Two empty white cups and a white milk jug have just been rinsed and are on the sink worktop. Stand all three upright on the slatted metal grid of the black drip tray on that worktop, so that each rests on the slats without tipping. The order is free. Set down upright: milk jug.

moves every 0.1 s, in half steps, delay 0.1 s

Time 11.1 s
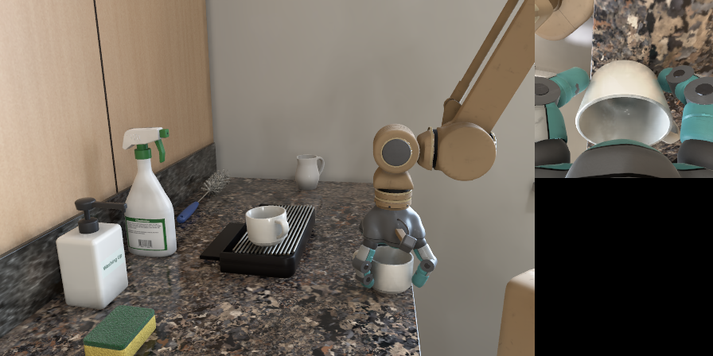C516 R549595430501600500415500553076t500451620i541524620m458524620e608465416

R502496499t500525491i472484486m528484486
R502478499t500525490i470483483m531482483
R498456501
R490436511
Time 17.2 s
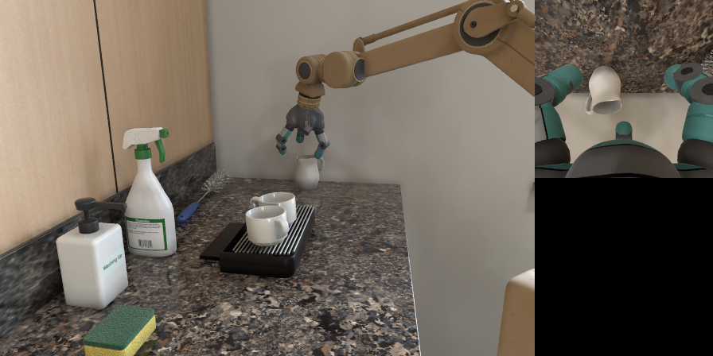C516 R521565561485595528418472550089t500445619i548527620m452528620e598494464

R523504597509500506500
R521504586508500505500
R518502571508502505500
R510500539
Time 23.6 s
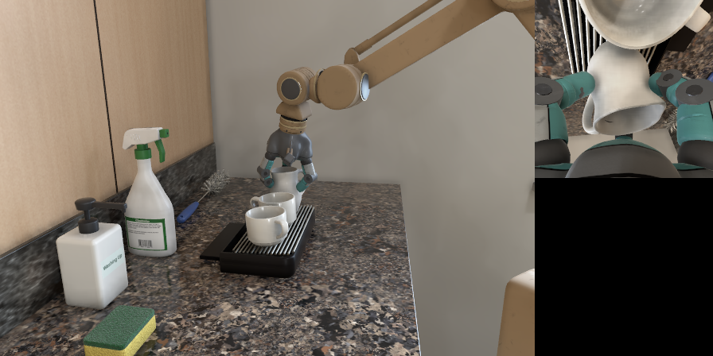C516 R507572501487597521419477554060t500457618i534520620m466520619e597477438

Ri500500499
Rt500495500i502501500m498501500
Rt500491501i510506500m490506501
Rt500488501i515509500m485509501
Rt500491501i516509499m488507501
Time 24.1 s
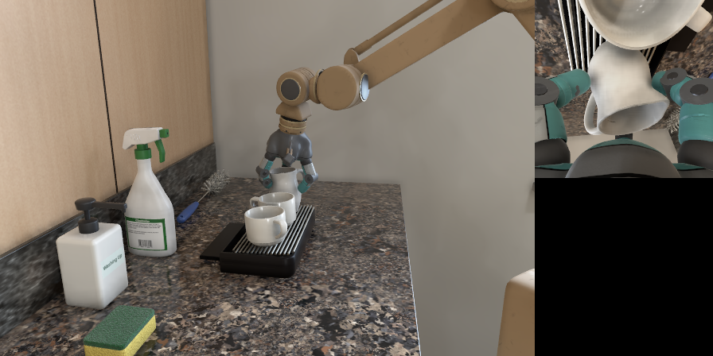C516 R507572501487597521419477554076t500449619i541524619m460523619e597477438

Rt500496501i508505500
Ri502501500m498501500
Rt500501500
R503498501t500501500m499501500
R500480500t500499500
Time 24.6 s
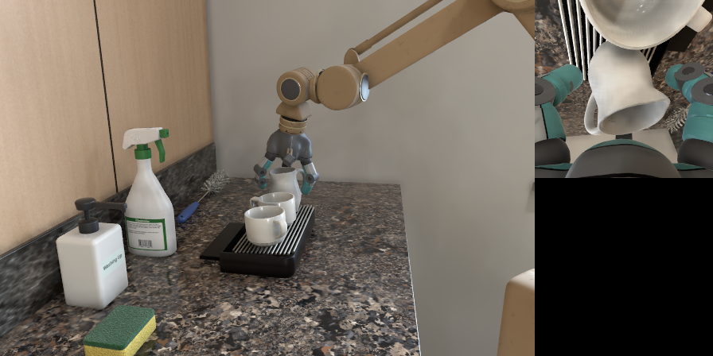C516 R507572501487597521419477554089t500445620i548528619m453527619e597477438

R498454501t500499500
R497426499499500498500t500496500i503502500m496502500
R497406499495500496500t500493500i506504500m494504500
R513406490486500492500t500490500i509505500m491505500
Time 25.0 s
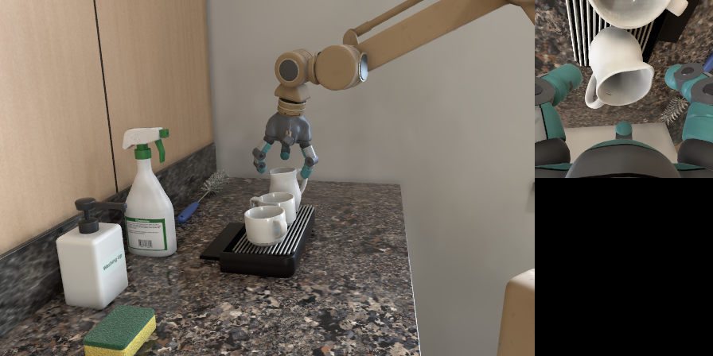C516 R506557501488597519419480555094t500442620i550529620m450529619e600474436

R534418479477502486500t500489500i511506500m490506500
R548436470474502485500t500488500i511506500m489506500
R552452466477500486500t500488500i511506500m489506500
R538472474485500491500t500488500i511506500m489506500
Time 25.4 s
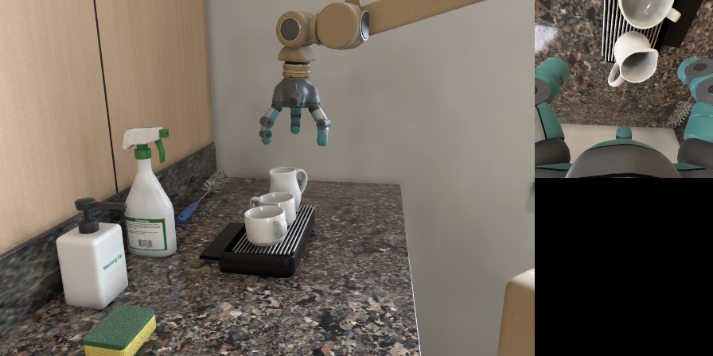C516 R514544496497600505418495557118t500430620i560535620m440534620e604471435

R517490489t500493501i508505500m492505500
Rt500495500
R500500500
hold
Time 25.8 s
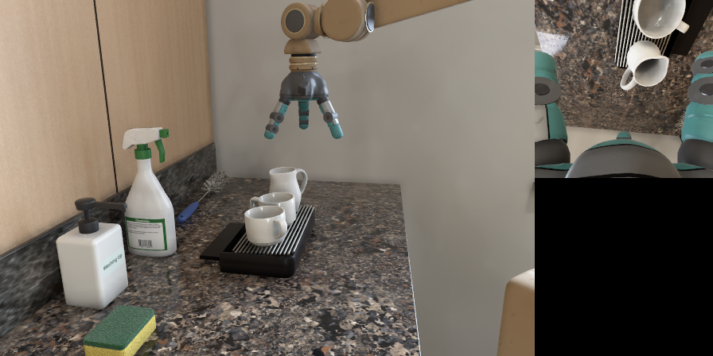C516 R517542494500600500418500557133t500420620i570541619m430540619e606470434

hold
hold
hold
hold
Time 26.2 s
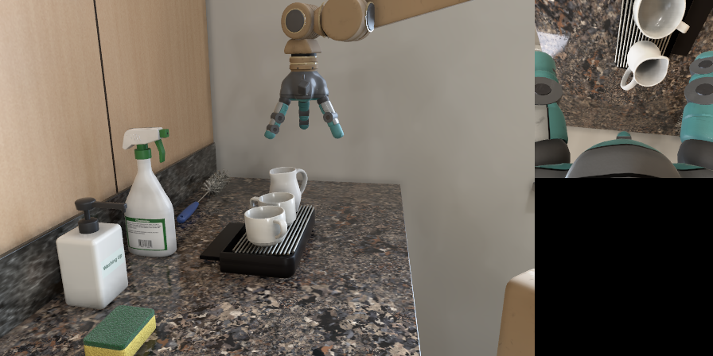C516 R517542494500600500418500557133t500420620i570540620m430540620e606470434

hold
hold
hold
hold
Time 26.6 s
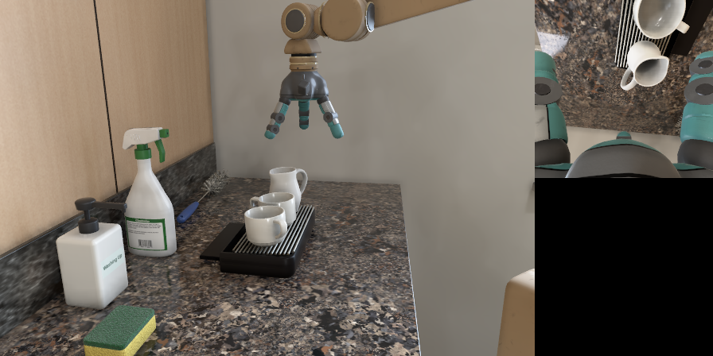C516 R517542494500600500418500557133t500420620i570540620m430540620e606470434

done
